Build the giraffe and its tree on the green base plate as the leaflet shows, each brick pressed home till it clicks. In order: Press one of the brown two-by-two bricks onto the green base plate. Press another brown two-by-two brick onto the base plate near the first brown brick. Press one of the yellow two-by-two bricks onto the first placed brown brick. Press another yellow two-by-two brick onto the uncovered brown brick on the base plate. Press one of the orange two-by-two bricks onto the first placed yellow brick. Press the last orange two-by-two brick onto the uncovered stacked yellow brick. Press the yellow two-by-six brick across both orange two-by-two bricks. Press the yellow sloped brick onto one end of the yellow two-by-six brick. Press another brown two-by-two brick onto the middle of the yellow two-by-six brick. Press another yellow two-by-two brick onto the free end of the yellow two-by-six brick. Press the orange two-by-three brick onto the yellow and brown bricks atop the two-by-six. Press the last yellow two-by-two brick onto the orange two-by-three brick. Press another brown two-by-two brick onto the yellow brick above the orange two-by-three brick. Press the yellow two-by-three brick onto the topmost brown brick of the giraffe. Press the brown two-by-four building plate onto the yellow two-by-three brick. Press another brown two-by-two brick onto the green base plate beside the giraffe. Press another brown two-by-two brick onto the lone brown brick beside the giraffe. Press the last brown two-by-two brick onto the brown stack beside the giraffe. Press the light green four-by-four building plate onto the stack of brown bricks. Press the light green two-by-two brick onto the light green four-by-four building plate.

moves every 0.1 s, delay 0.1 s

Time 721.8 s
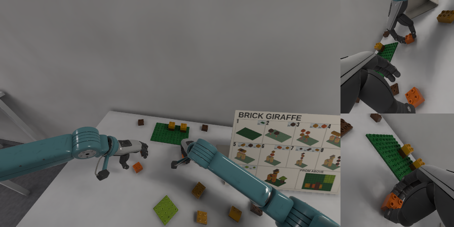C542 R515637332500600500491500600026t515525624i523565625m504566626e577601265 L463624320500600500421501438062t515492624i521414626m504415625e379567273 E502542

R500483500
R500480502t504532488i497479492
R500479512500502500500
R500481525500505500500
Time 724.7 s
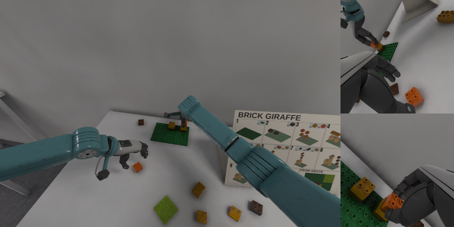C542 R516625375500600502515498599025t514525624i520565625m504566625e554581290 L463624321500600501421501438062t515492624i521414626m504415625e379567274 E502542

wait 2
R501507499
R500500500
R500496500
R500493500
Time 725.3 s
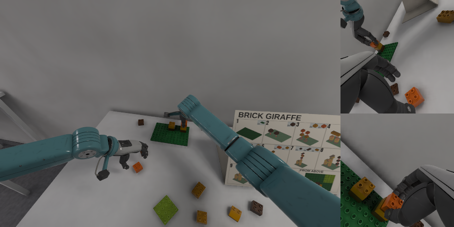C542 R516625374500600501515499599025t514525624i520565625m504566625e554581289 L463624320500600500421501438062t515492624i521414626m504415625e379567273 E502542

hold
R500497500
hold
hold
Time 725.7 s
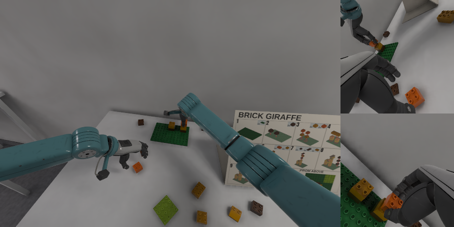C542 R516623374500600501515499599026t515525624i520565625m504566625e554580290 L463624321500600501421501438062t515492624i521414626m504415625e379567273 E502542

hold
R500502500500501501500
R501505500500502502500
R501507500
R500506500500501501500
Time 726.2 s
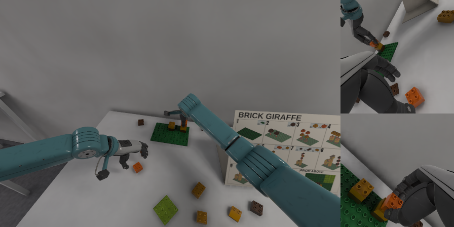C542 R516624374499600501517499599026t515525624i520565625m504566625e554581289 L463624321500600500421501438062t515492624i521414626m504415625e379567273 E502542

R500507500
R500509499
R501512498500500500500
R502514498
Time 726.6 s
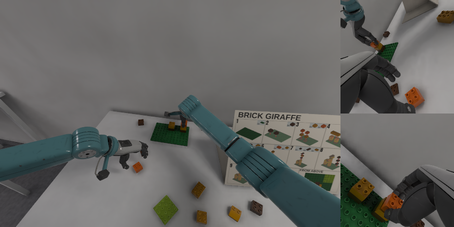C542 R516625375498600502518498598025t514525624i520565625m504566625e554581290 L463624321500600501421501438062t515492624i521414626m504415625e379567274 E502542

R502515498
hold
hold
R501507499
R500501500
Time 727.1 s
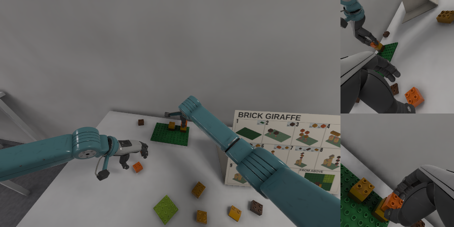C541 R516625375498600503517498598025t515525624i520565625m504566625e555582289 L463624321500600501421501438062t515492624i521414626m504415625e379567274 E502542

R499500500
hold
R499501499
R499502499
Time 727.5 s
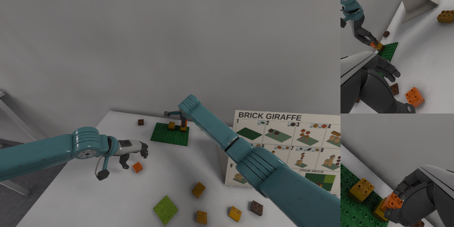C542 R516625374498600502518499598025t515525624i520565625m504566625e554581289 L463624320500600501421501438062t515492624i521414626m504415625e379567273 E502542

R500505499
R501509499
R501512498
R502514498
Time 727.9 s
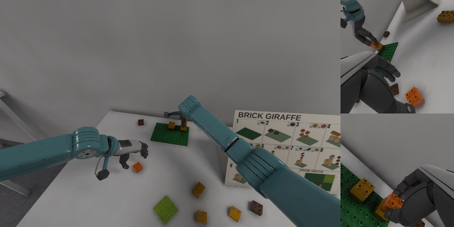C542 R516625375498600502517498598025t515525624i520565625m504566625e554582289 L463624321500600501421501438062t515492624i521414626m504415625e379567274 E502542

R502514498
hold
R502514498
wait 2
R501507499
R500500500
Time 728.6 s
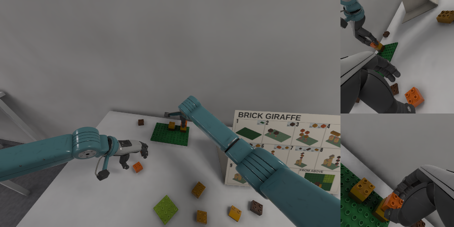C541 R516625375498600503517498598025t515525624i520565625m504566625e554582289 L463624321500600501421501438062t515492624i521414626m504415625e379567274 E502542

R500496500
R500493500
R500494500
hold
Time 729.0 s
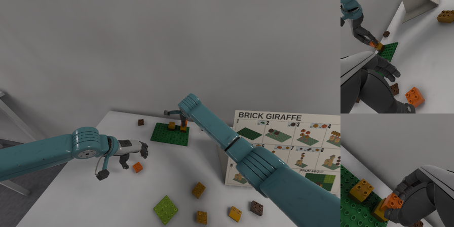C542 R516623374498600502518499598025t515525624i520565625m504566625e554581289 L463624320500600501421501438062t515492624i521414626m504415625e379567273 E502542

hold
R500502500
R500504499
R500506499
R500506500
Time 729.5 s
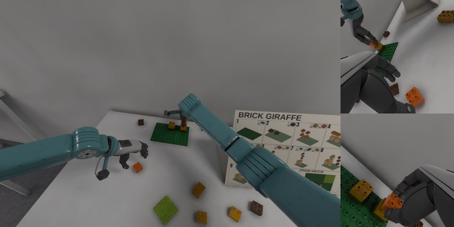C542 R516624374498600502518499598025t515525624i520565625m504566625e554581289 L463624321500600501421501438062t515492624i521414626m504415625e379567273 E502542

R501507500500500501500
R501508499
R502510499
R502513498e503502499
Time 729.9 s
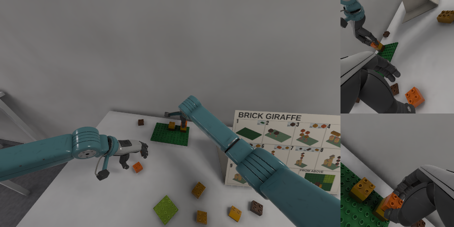C542 R516625374497600502517498598025t515525624i520565625m504566625e554582289 L463624321500600501421501438062t515492624i521414626m504415625e379567274 E502542

hold
hold
hold
R501505499t501518495i501488496m500494498 L500518501t500493501i500504500m500506500
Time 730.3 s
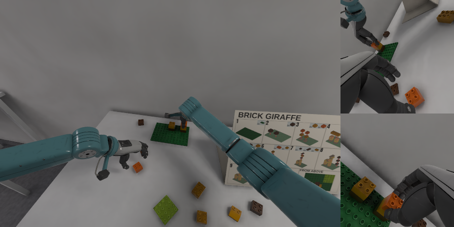C542 R516626374497600503517498598025t515525624i520565625m504566625e555582289 L463624321500600501421501438062t515492624i521414626m504415625e379567274 E502542

R500500500t501500500i500499500m500499500 L500534501t500487501i500509500m500511500e505511499
R500499500t500499500i500501500m500501500 L500533500t500487500i500510500m500512500
R500498500t500499500i499501500m500501500 L500521500500500500500t500489500i500511500m500513500
R500497500t500499500i499502500m500502500 L500510500t500489500i500513500m500513500
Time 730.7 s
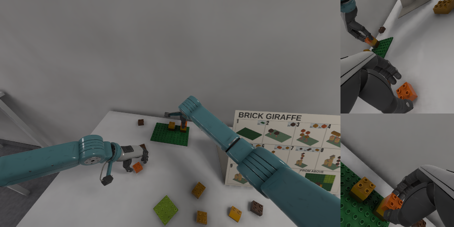C542 R516626374497600502518499598028t515523624i520566626m504566625e555581289 L463633320500600500421500438047t515483625i521420626m504423626e381570273 E502542

R500494500t500498500i499502500m500503500 Lt500490500i500514500m500511500
R500487500t500493500i500508500m500508500 L500500500t500500499i500507499m500500499
R500479500500499500500t500489500i501513500m500513500 Lt500492498i500505498m500504498
R499471496500496500500t500487500i502515500m500515500 Lt501478494i500511496m500507497
